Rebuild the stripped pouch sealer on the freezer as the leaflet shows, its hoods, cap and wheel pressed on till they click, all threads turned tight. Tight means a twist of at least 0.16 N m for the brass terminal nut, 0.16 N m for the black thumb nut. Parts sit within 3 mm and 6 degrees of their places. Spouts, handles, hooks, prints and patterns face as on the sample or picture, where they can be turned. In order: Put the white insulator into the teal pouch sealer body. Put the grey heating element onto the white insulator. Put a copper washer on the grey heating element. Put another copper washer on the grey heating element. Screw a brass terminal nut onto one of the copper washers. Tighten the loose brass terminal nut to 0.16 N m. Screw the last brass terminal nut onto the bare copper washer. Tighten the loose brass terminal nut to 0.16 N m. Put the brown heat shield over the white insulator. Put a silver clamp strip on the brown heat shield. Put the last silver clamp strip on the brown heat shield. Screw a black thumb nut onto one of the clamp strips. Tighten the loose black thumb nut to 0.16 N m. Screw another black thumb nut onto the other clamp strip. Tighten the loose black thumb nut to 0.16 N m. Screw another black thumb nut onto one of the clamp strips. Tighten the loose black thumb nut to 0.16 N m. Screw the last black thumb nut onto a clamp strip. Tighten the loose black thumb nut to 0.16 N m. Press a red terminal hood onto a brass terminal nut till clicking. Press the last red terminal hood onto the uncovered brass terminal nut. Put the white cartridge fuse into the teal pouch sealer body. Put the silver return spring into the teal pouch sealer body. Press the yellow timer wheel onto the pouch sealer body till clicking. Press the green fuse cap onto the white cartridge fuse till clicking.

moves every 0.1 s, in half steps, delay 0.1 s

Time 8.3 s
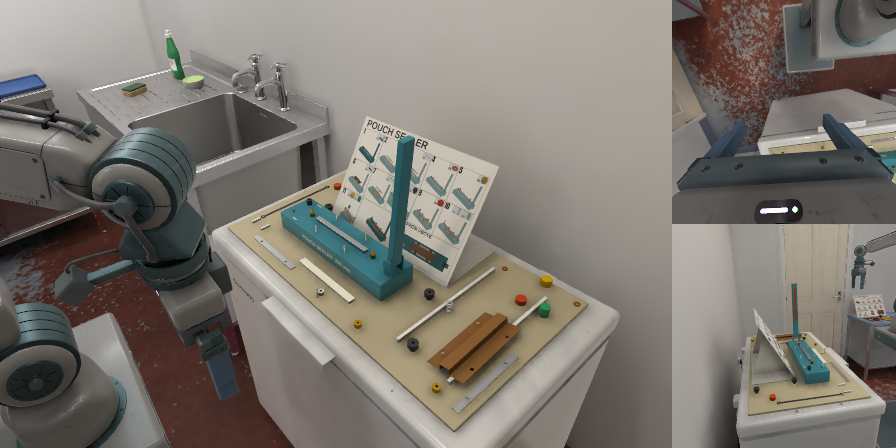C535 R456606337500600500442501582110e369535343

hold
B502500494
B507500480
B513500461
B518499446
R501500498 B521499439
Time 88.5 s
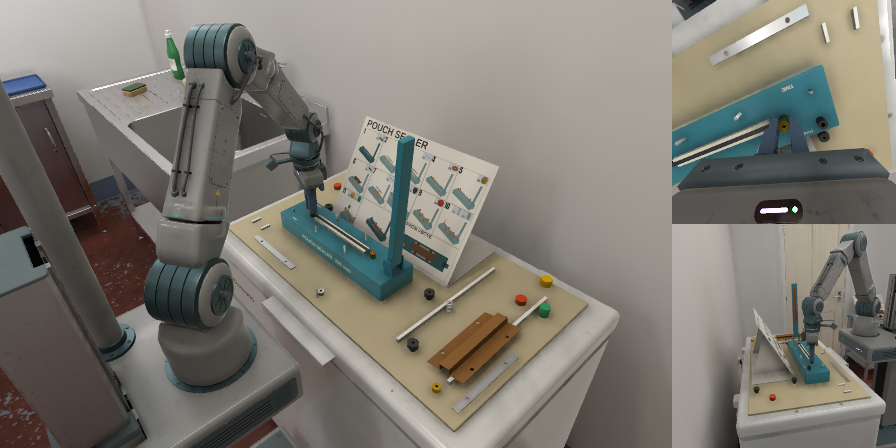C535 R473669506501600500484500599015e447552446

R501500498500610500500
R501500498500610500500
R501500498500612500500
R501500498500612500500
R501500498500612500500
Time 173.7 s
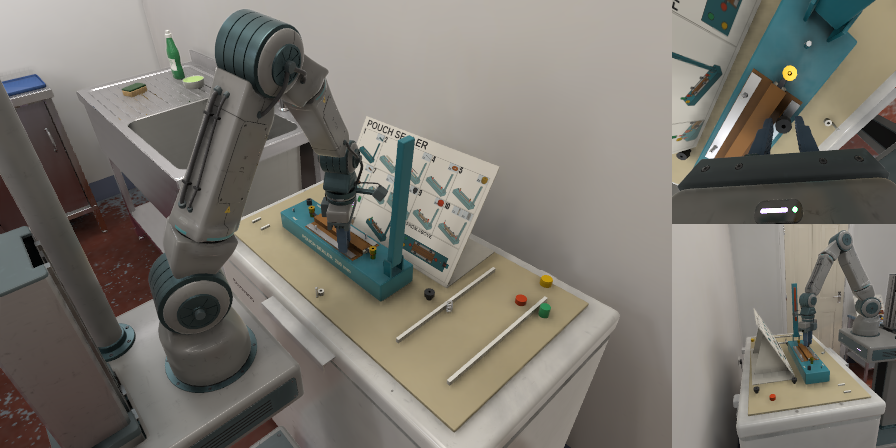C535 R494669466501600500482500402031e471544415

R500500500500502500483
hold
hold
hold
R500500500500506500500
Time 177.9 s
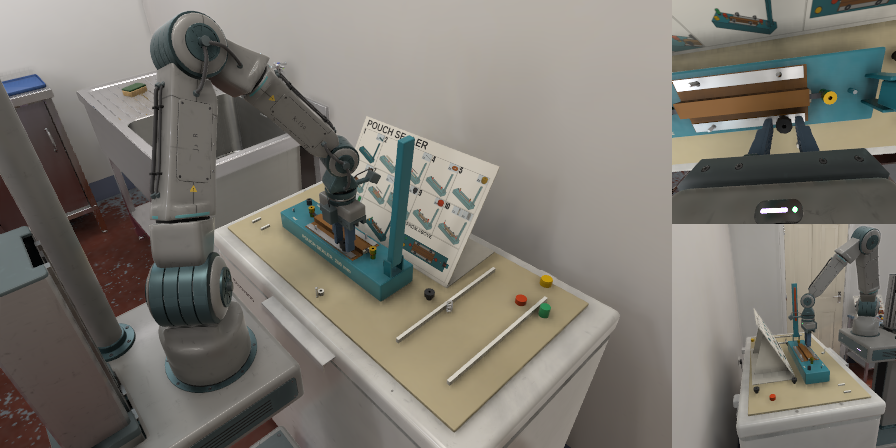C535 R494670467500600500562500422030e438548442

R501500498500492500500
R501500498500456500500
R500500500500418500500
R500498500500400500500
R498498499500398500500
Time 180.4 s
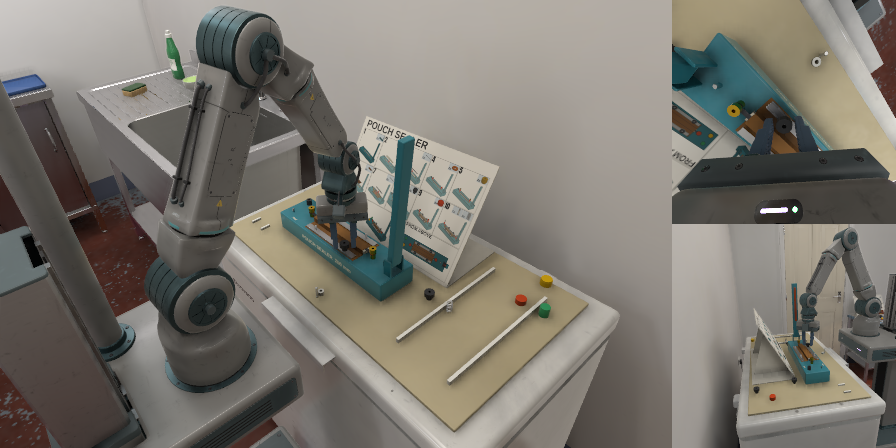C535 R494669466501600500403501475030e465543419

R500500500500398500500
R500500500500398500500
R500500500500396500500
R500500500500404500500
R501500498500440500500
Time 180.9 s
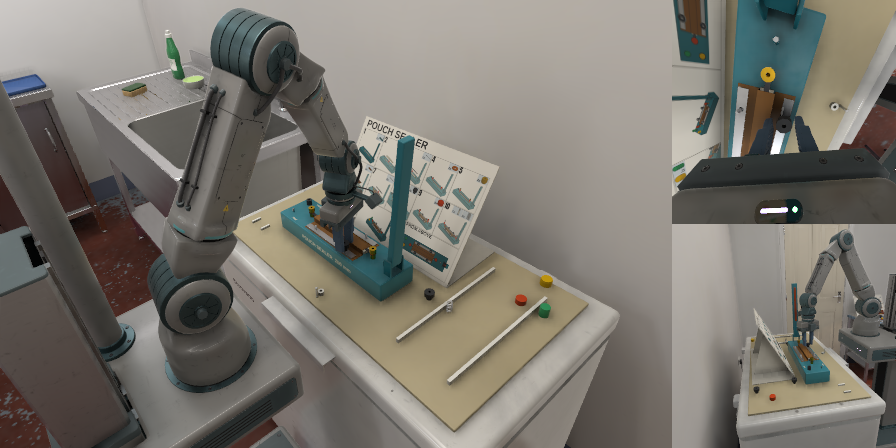C535 R494669466501600500465501406030e471544414

R500500500
hold
R500500500500500500500
hold
R500500500
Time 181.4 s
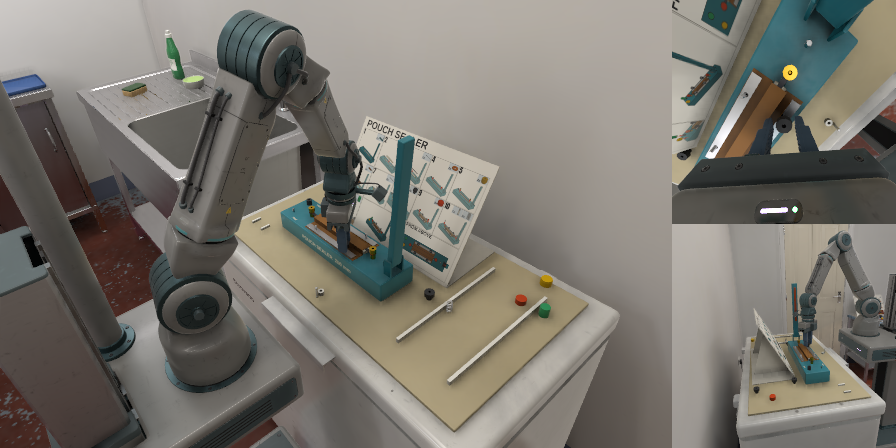C535 R494669466501600500482500402030e472544414

R500500500500500500484
R500500500
hold
hold
R500500500500508500493
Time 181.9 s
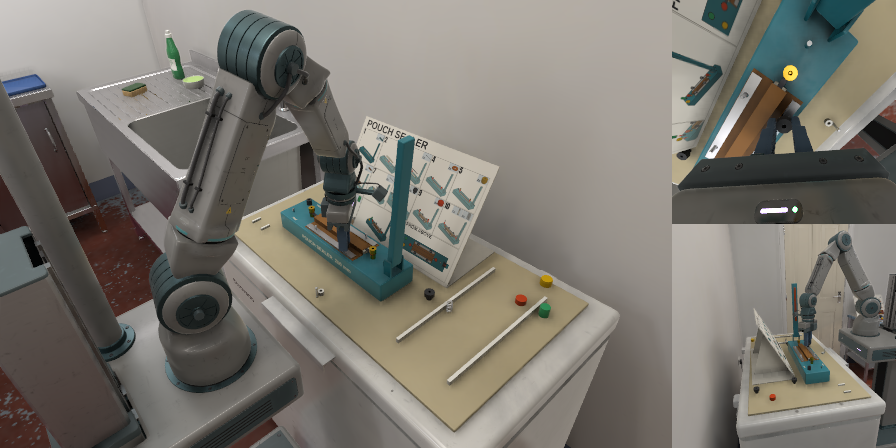C535 R494669466501600500482500402021e472544414

R500500500500544500500
R500500500500582500500
R500500500500600500500
R500500500500602500500
R500500500500602500500
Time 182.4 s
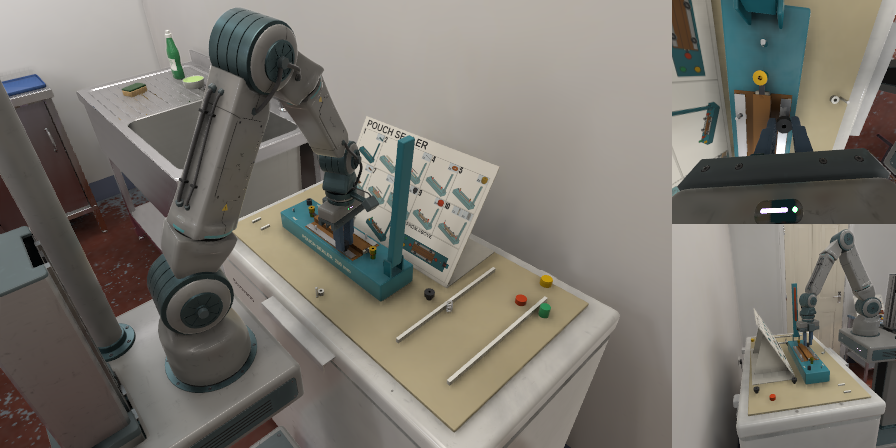C535 R494669466501600500423501436021e467543417

R500500500500604500500
R500500500500604500500
R500500500500602500500
R500500500500602500500
R500500500500604500500
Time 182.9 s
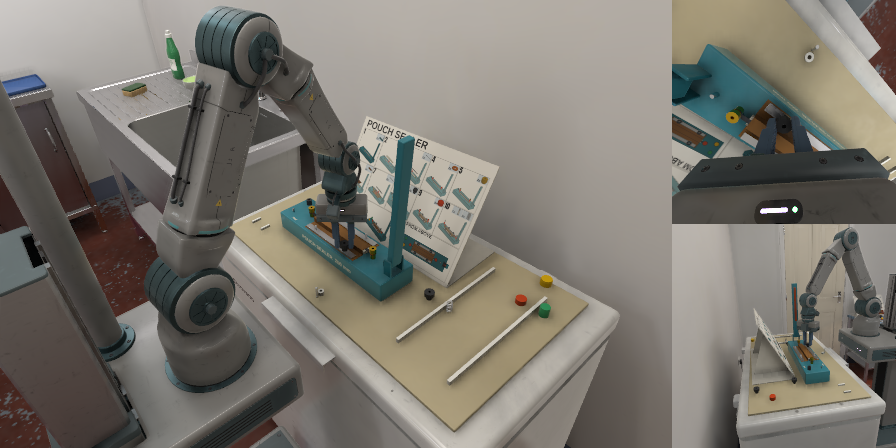C535 R494669466501600500404500528021e462543422

R500500500500604500500
R500500500500602500500
R500500500500602500500
R500500500500602500500
R500500500500604500500
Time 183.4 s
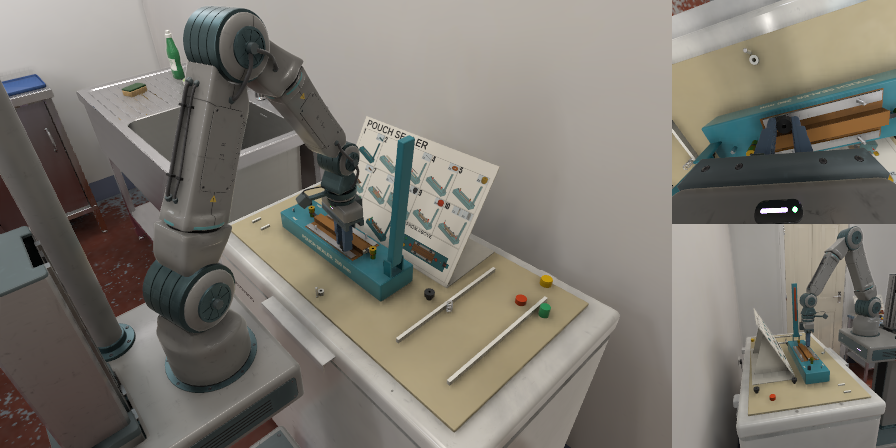C535 R494670467501600500468500595021e457543426

R500500500500604500500
R500500500500602500500
R500500500500602500500
R500500500500604500500
R500500500500604500500
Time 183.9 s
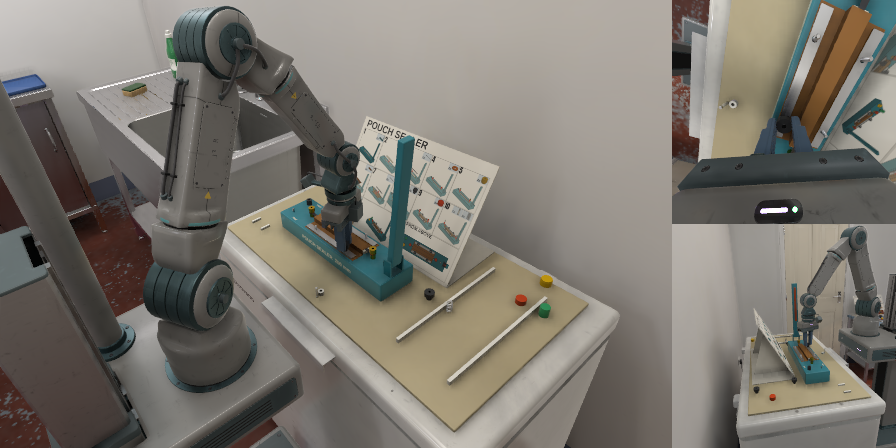C535 R494670467500600500561500579021e451543430

R501500498500602500500
R501500498500602500500
R501500498500604500500
R500500500500604500500
R500500500500602500500
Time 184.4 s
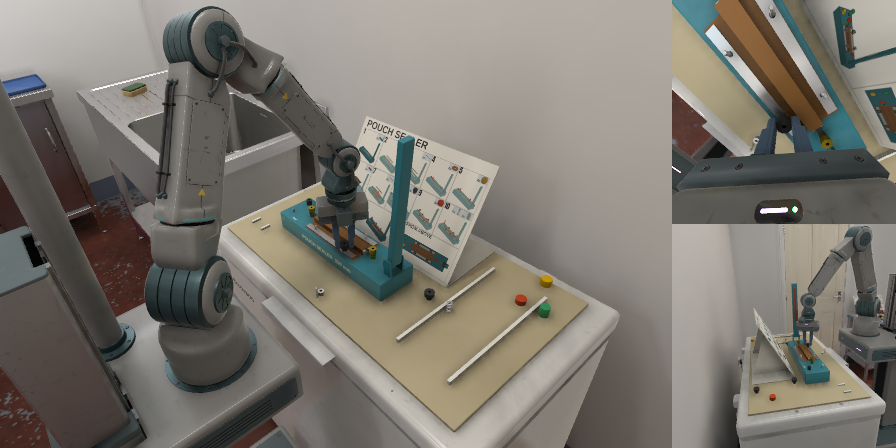C535 R494670467500600500600500495021e445545435

R500500500500602500500
R500500500500602500500e467514530
R500500500500596500500
R500500500498560499500
hold
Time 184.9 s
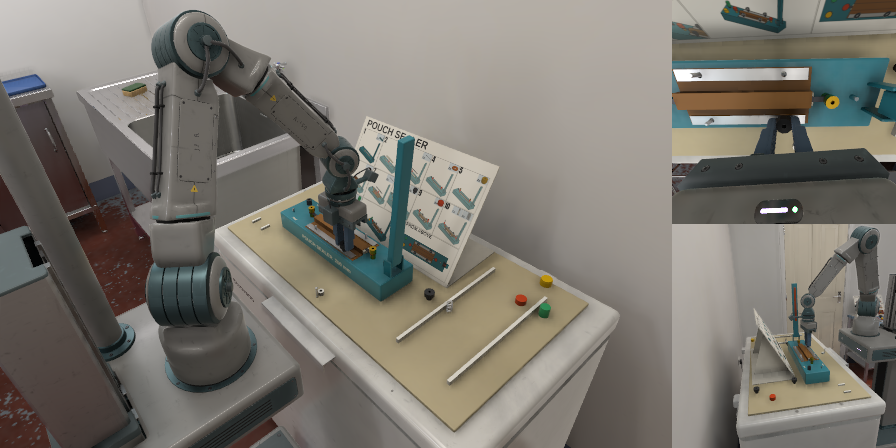C535 R494670467500600501563501423021e438548442

R500500500500502500500
R500500500500500500500
hold
R500500500500500500510
hold
hold
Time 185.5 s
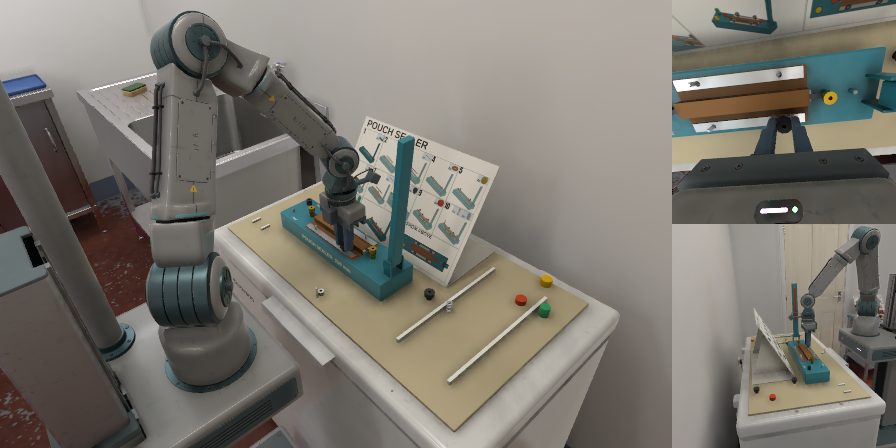C535 R494670467500600500562500422031e438548442

hold
R501500498500492500500
R501500498500456500500
R501500498500420500500
R500500500500402500500
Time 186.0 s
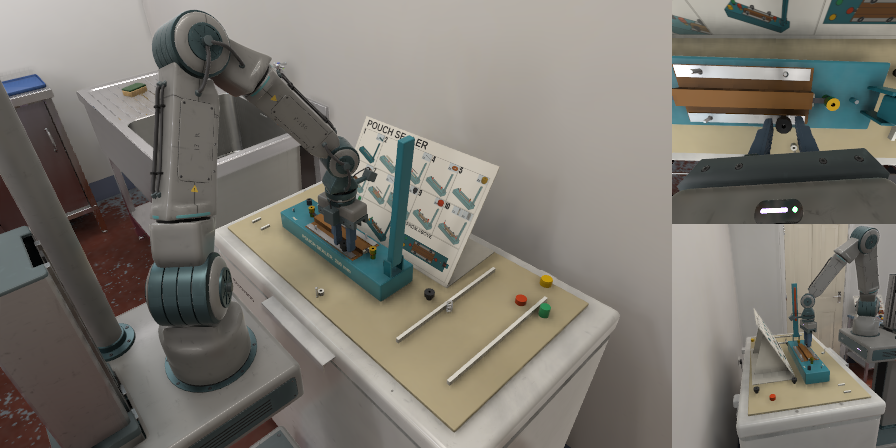C535 R494670466500600500583500445031e441547440

R500500500500396500500
R500498500500396500500
R498498499500398500500
R500500500500398500500
R500500500500396500500
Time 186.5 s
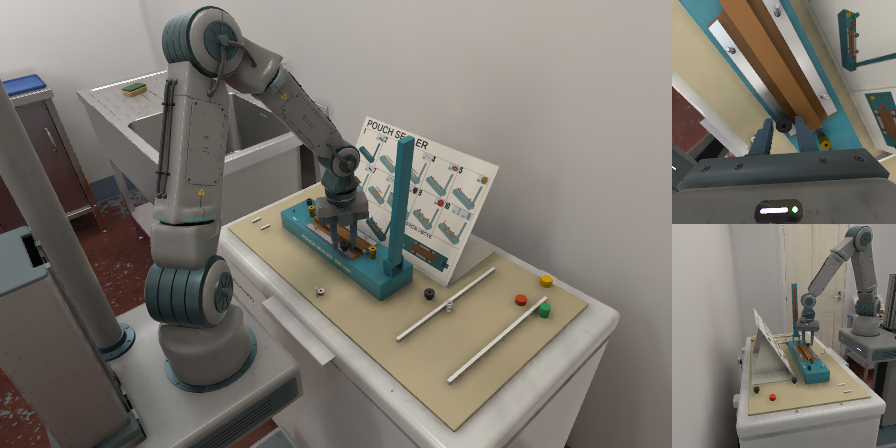C535 R494670466500600500593500537031e447544434

R500500500500396500500
R500500500500398500500
R500500500500398500500
R500500500500398500500
R500500500500398500500
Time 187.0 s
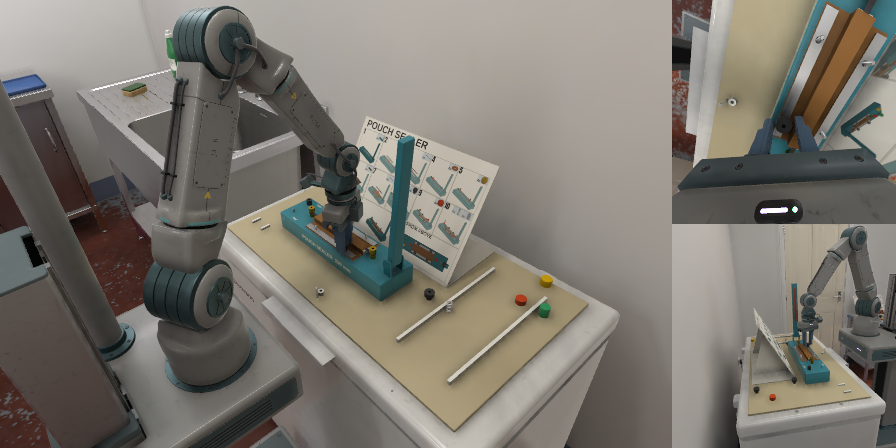C535 R494670467501600500512500599031e453543429

R500500500500396500500
R500500500499396502500
R500500497499398502500
R500500500500398500500
R500498500500398500500
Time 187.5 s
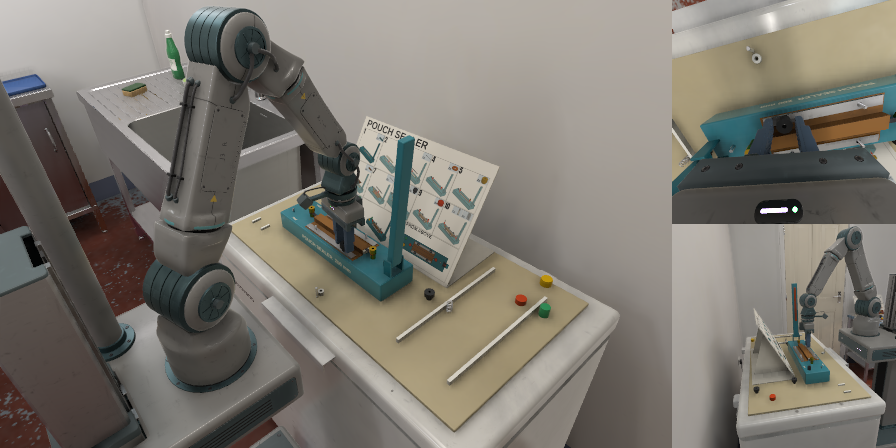C535 R494670467501600500432500573031e459543424

R500498500500396500500
R500500500500396500500
R500500500500398500500
R500500500500398500500
R500500500500398500500
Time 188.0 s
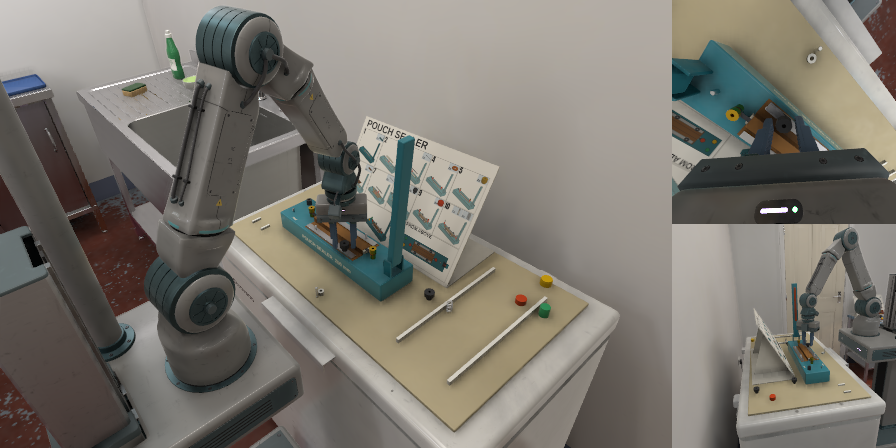C535 R494670467501600500401501485031e464543420

R500500500500396500500
R500500500500396500500
R501500498500398500500
R501500498500398500500
R498500499500404500500
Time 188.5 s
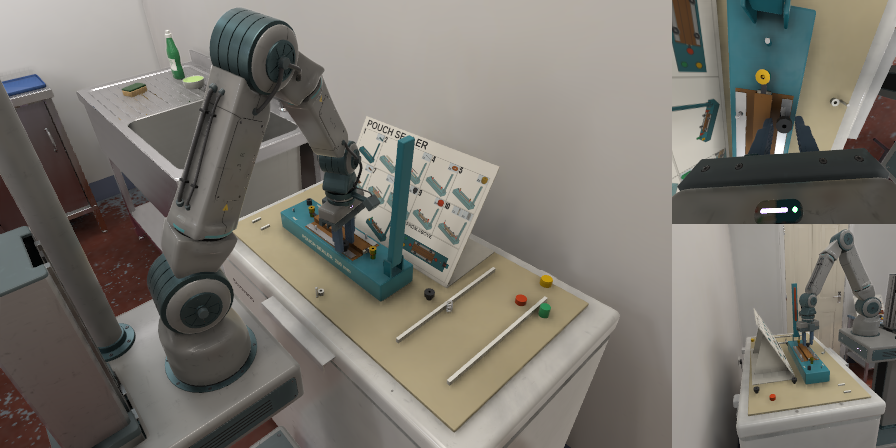C535 R494670466501600500456501410031e470544416

R500500500500440500500
R500500500500478500483
hold
hold
hold
R498500499500508500500
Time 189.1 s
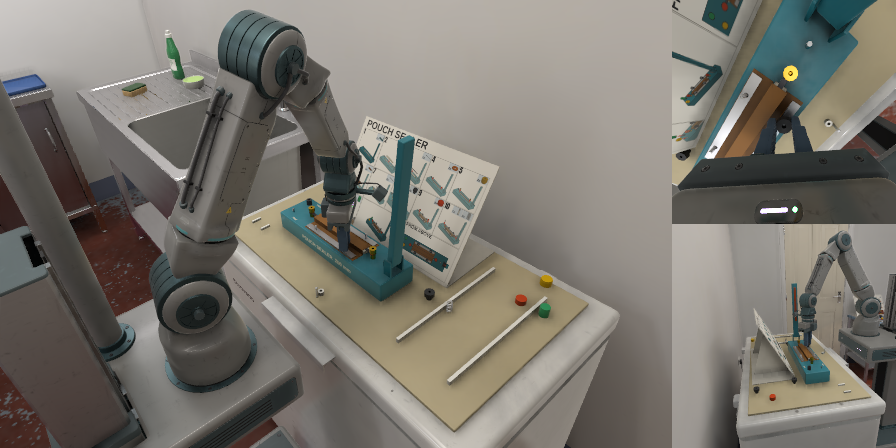C535 R494670466501600500482500402021e472544414

R498500499500546500504
R498500499500586500500
R500500500500604500500
R500500500500608500500
R500500500500608500500
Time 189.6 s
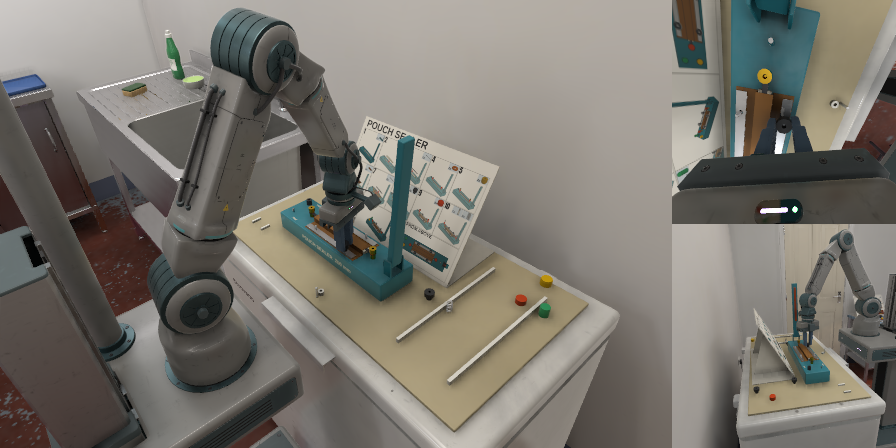C535 R494670466501600500428501431021e467543418

R500500500500608500500
R500500500500608500500
R500500500500608500500
R500500500500608500500
R500500500500606500500
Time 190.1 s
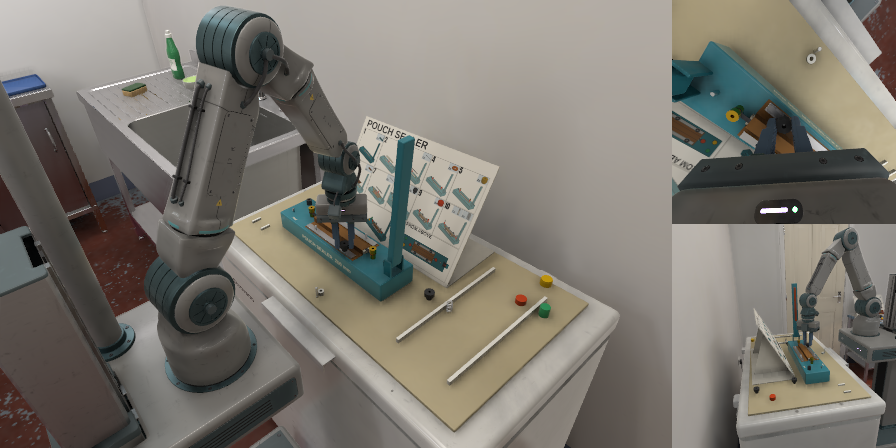C535 R494670466501600500403501525021e461543422

R500500500500606500500
R502500501500608500500
R502500501500608500500
R502500501500600500500
R502500501500562500500
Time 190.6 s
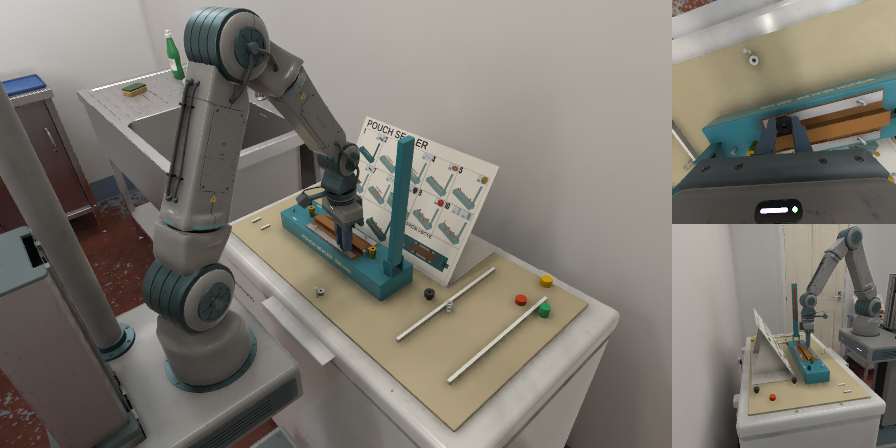C535 R494670467500600500469500595021e456543426

R503500500500522500500
hold
hold
R501500498500546500500
R501500498500592500500
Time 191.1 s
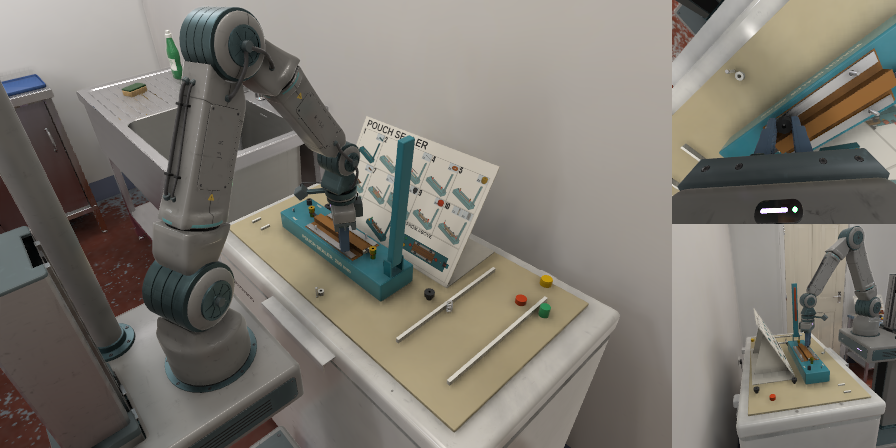C535 R494670467500600500491500600021e455543427

R501500498500608500500
R501500498500610500500
R501500498500610500500
R501500498500610500500
R501500498500612500500
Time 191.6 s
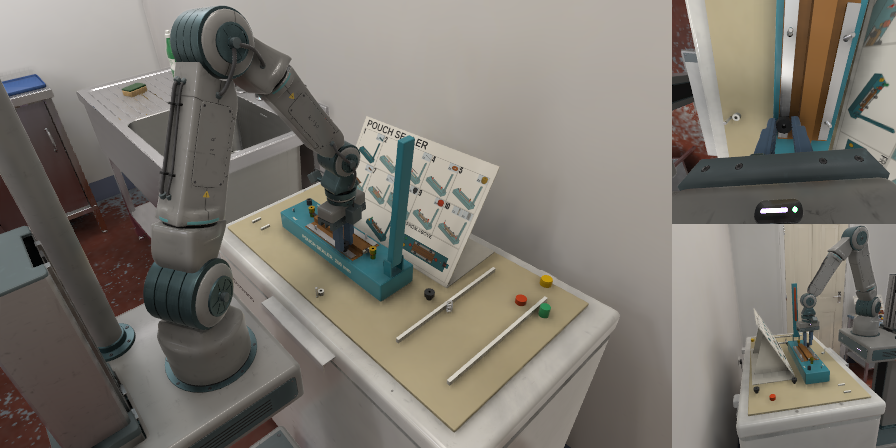C535 R494670467500600501586500551021e449544432

R501500498500612500500
R501500498500610500500
R501500498500602500500
R501500498500564500500
R501500498500524500500
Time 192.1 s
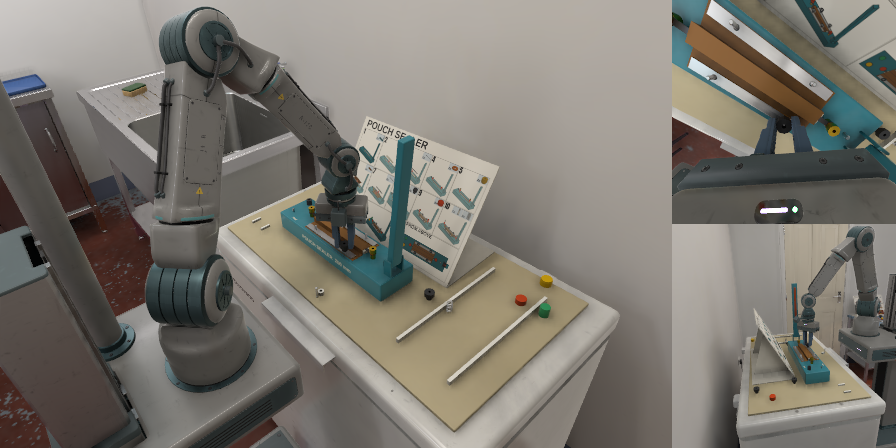C535 R494670467500600500594500467021e443546437

hold
hold
R500500497500498500510
hold
hold
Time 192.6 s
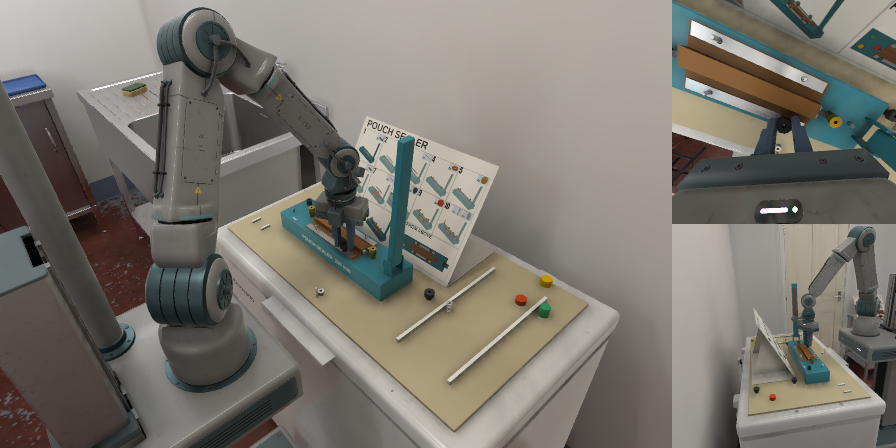C535 R494670466500600500593500462031e443546437

hold
R499500502499492502500
R500500500499458502500
R500500500500420500500
R500500500500402500500
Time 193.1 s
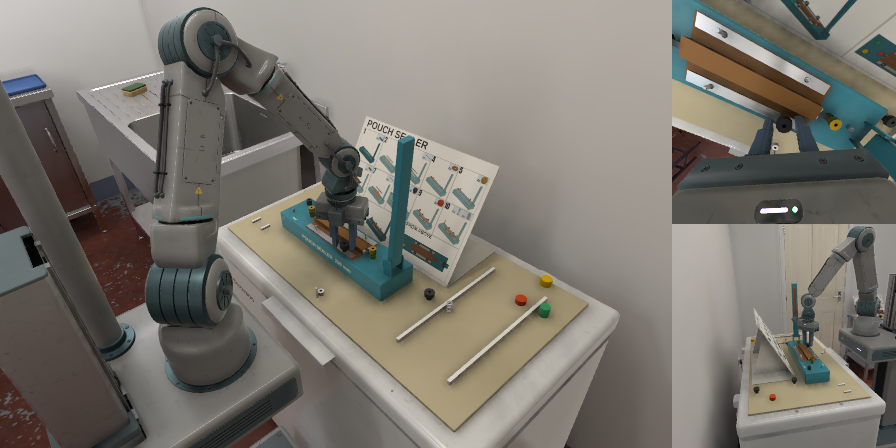C535 R494670466500600500600500492031e445545436

R500498500500398500500
R502498501500398500500
R500500500500398500500
R500500500502398501500
R500500500502398501500
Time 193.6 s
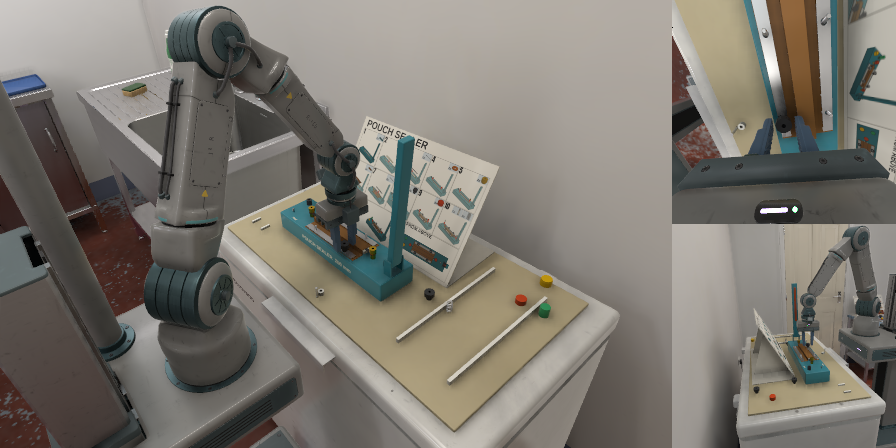C535 R494670467500600500570500571031e451543431

R501500498500400500500
R500500500500400500500
R500500500500398500500
R500500500500398500500
R498500499500398500500
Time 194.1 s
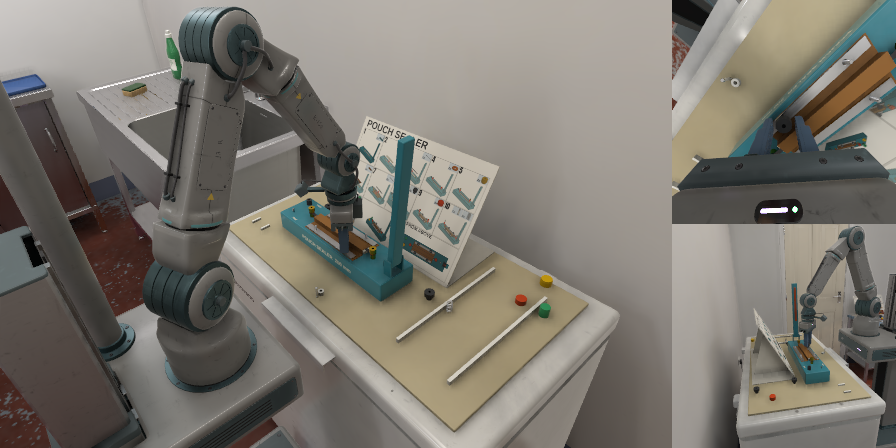C535 R494670467501600500483500598031e457543426

R500500500500400500500
R500500500500400500500
R500500500500398500500e513500490
R500500500500398500500
R500500500500398500500
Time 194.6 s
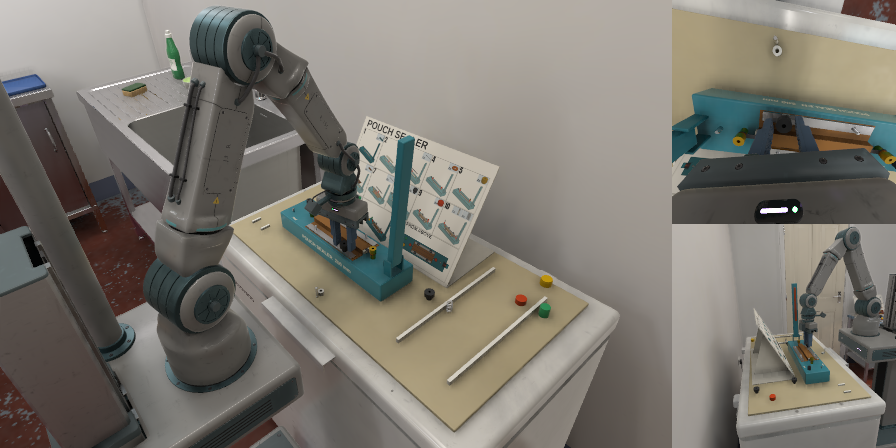C535 R494670467501600500410501543031e461543422

R501500498500398500500
R501500498500400500500
R498500499500400500500
R500500500500406500500
R500500500500440500500
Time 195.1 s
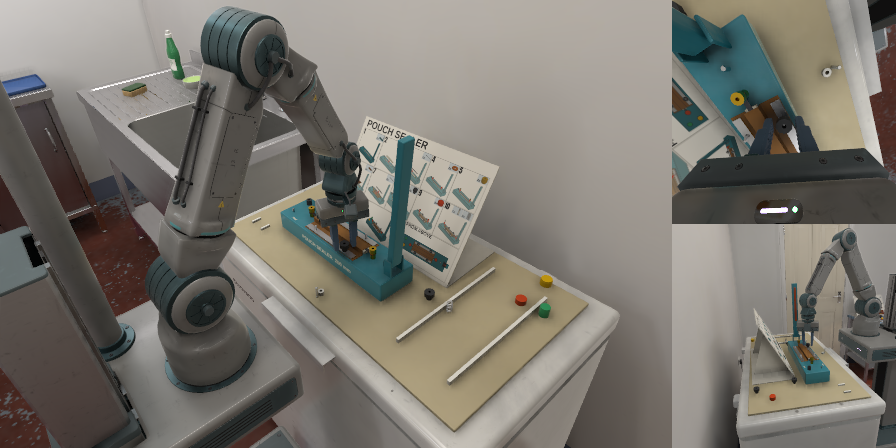C535 R494670466501600500412501452031e467543418

R500500500500478500483
hold
hold
hold
R500500500500508500500
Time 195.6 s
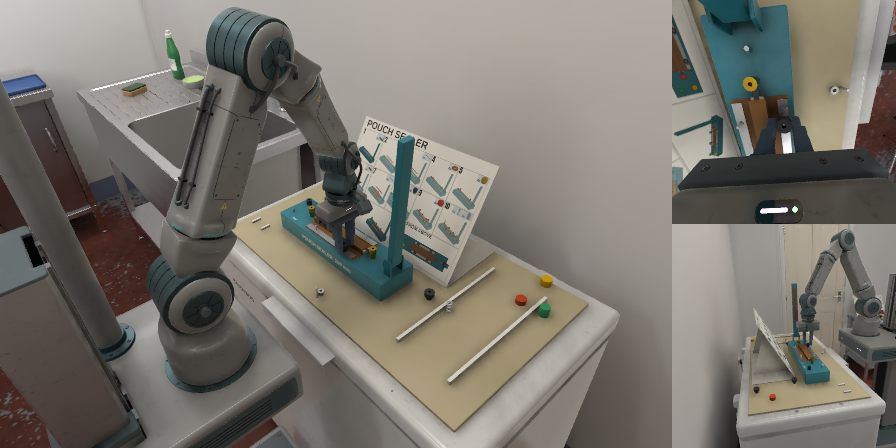C535 R494670466501600500422501437022e467543418

R500500500500546500500
R500500500500588500500
R500500500500608500500
R500500500500612500500
R500500500500612500500
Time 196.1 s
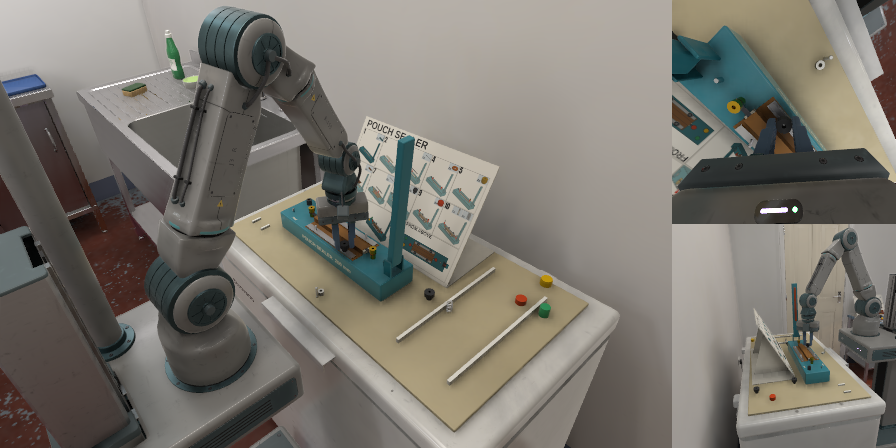C535 R494670466501600500400501506022e463543421

R500500500500612500500
R500500500500614500500
R500500500500616500500
R500500500500614500500
R500500500500608500500
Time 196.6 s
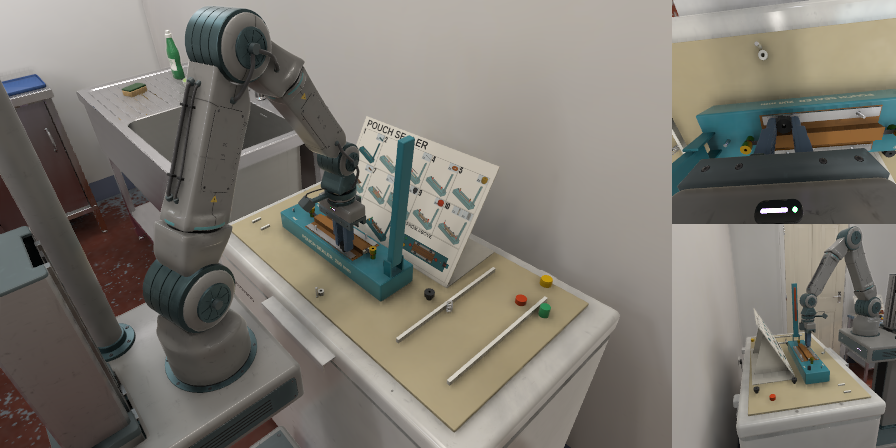C535 R494670467501600500453500588021e457543426

R500500500500572500500
hold
hold
hold
R500500500500506500510
R500500500500506500509
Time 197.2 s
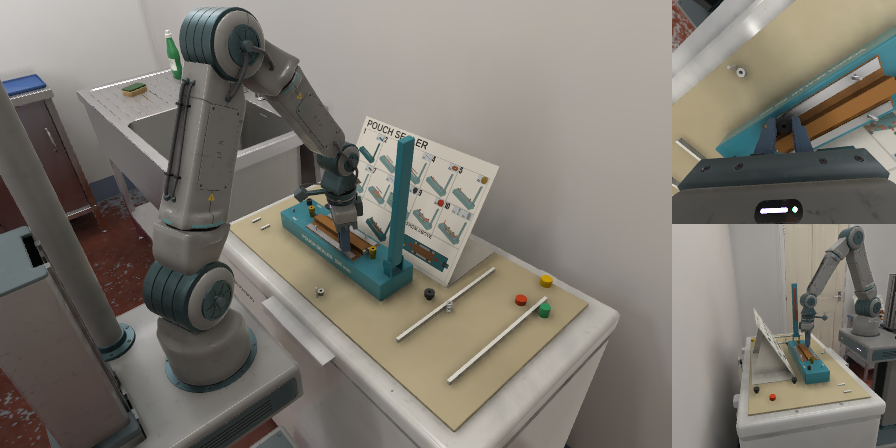C535 R494670467501600500481500598022e456543427

hold
hold
hold
hold
R501482496500498500500
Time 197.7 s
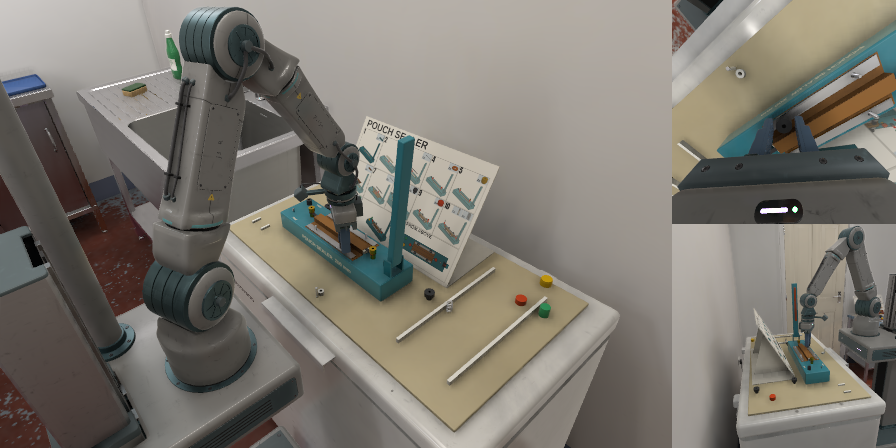C535 R494670467501600500484500599031e455543427

R502466487502494501500
R506472459503480500500
R510488430503466500500
R517500410506456499500
R526508402506450499513
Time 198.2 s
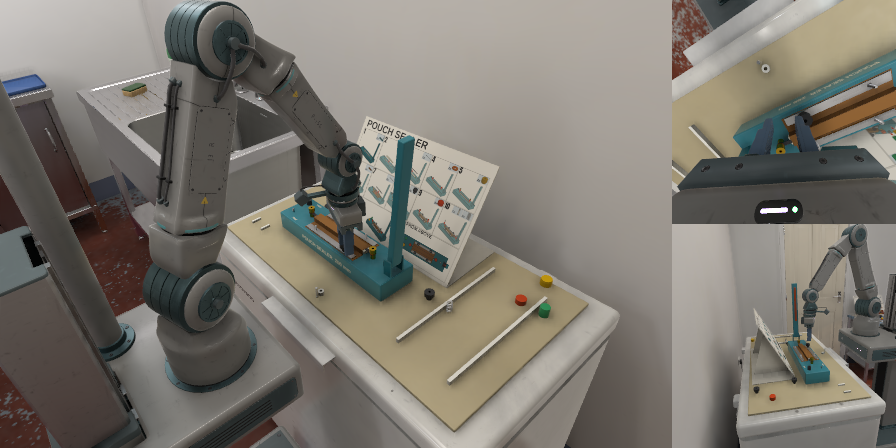C535 R496665453501600503461497592031e454538415

R534514401505448496500
R544518408505446496500
R555522416505444496500
R571526428505444496500
R587528450505444494500
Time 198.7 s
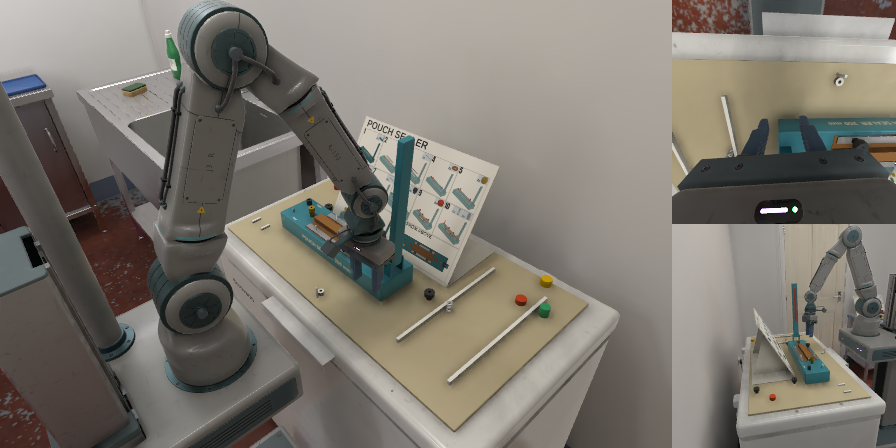C535 R512671428501600509418495558044e465539405

R596526472505444494500
R598520503506444492500
R593516529506448492500
R575510546506458492500
R557506550505466494500
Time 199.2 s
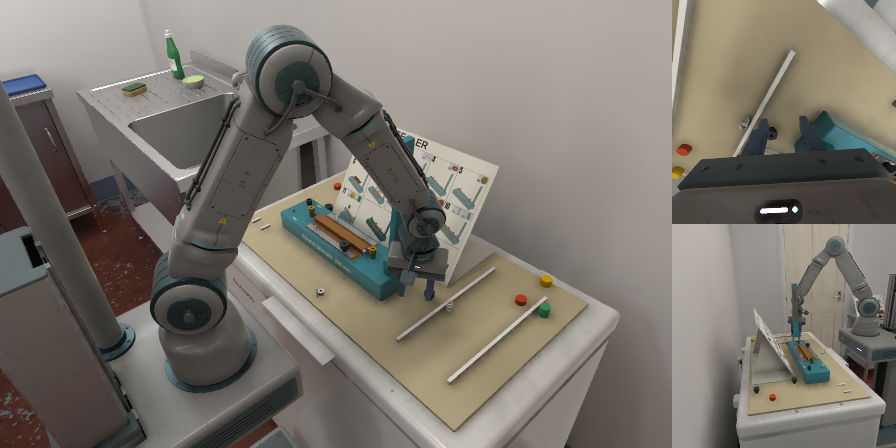C535 R535675433501599515401499515044e484548402

R538510543504476495500
R523514532502486497500
R511510516501494498500e510510510
R502502504501498498500e501502506
R500498500e499498502
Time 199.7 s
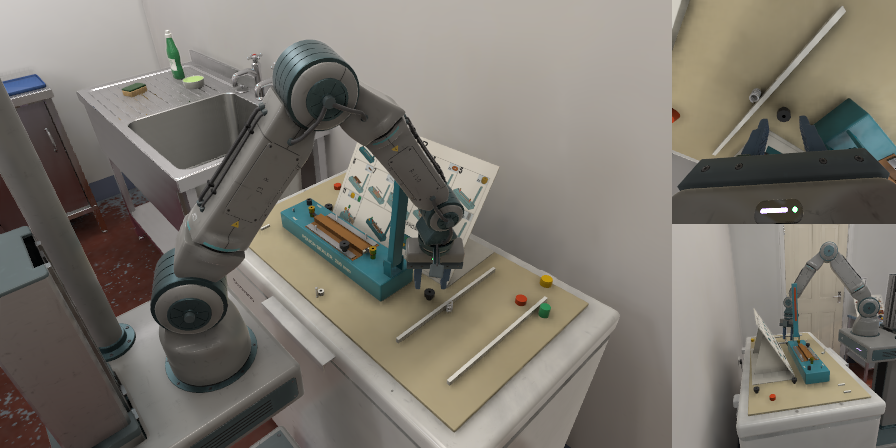C535 R540678439501599516400501505044e489552404

hold
hold
hold
hold
R500512500
R500524500
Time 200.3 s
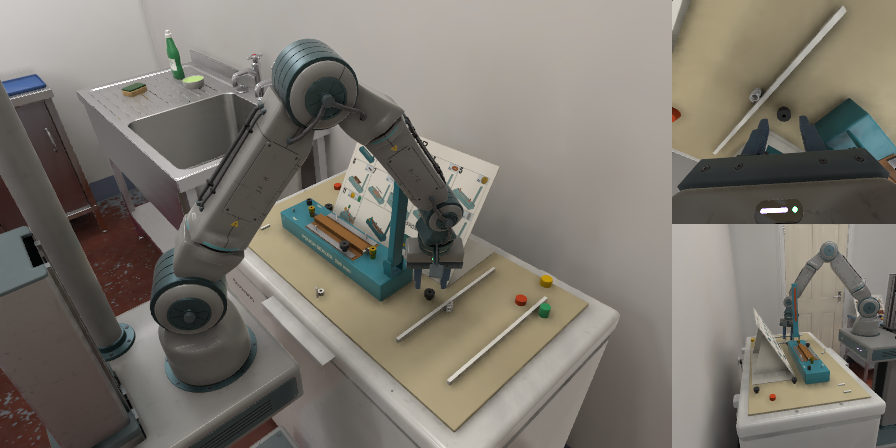C535 R540678438502599517400501505044e489553405

R500528500
R500524500
R500516500
R500510500
R500506500
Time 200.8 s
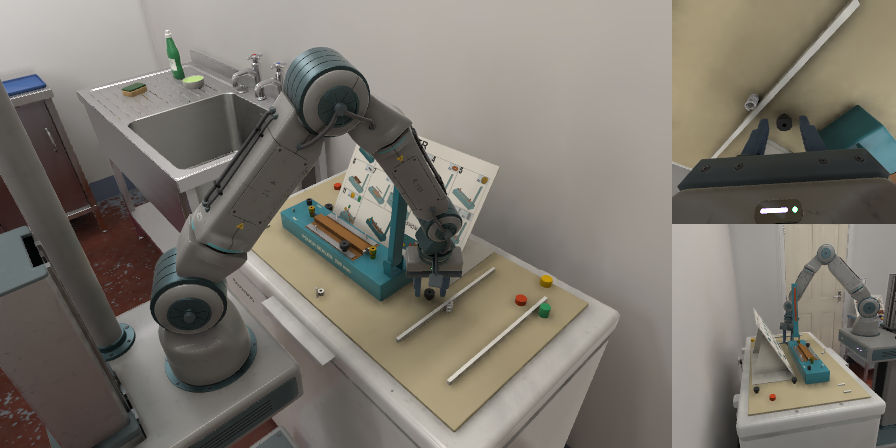C535 R540684439502599517400501505044e493555405

hold
hold
R500498500500500500470
hold
R500500500
